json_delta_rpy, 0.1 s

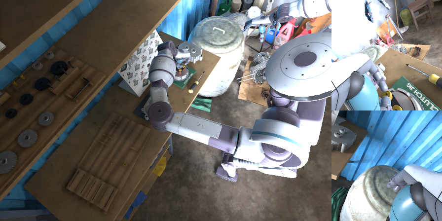R 299 -653 152, -1 0 -100, 94 -35 0, 119, tips 21 -14 152, 30 130 154, 6 130 155. L 653 -250 97, 0 -1 -100, 44 90 -1, 4, tips 24 -41 133, 27 -75 136, 9 -56 80. Base. Camera 324 556 1185, 23 -37 -90, -89 -44 -5

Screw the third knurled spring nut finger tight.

{"left": {"position": {"x": -0.1, "y": -0.5, "z": 0.1}, "rotation": {"roll": -0.1, "pitch": 0.0, "yaw": -11.3}, "grip": 0.00}}
